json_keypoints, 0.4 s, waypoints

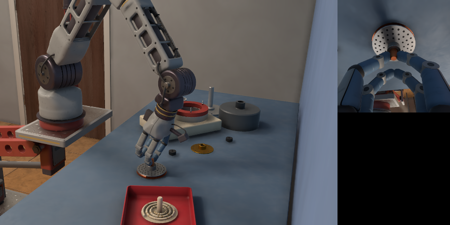R 733 -189 48, -34 6 -94, -17 -99 0, 8, tips 18 -11 146, 18 12 146, -18 6 145, -18 -5 146. Camera 1111 -1124 551, -30 89 -34, 94 34 4
{"arm": {"points": [773.3, -195.5, 160.4, 734.9, -175.0, 47.7, 730.2, -202.3, 47.7], "thumb": [18.1, -11.5, 146.0], "index": [18.4, 12.2, 146.2], "middle": [-18.4, 5.8, 145.3], "ring": [-18.4, -5.0, 145.6]}}

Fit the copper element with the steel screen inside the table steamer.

{"arm": {"points": [773.3, -195.0, 186.9, 734.3, -178.3, 74.2, 730.9, -198.0, 74.2], "thumb": [18.1, 10.2, 135.1], "index": [18.4, -18.3, 128.4], "middle": [-18.4, -21.8, 127.7], "ring": [-18.4, 23.6, 127.0]}}
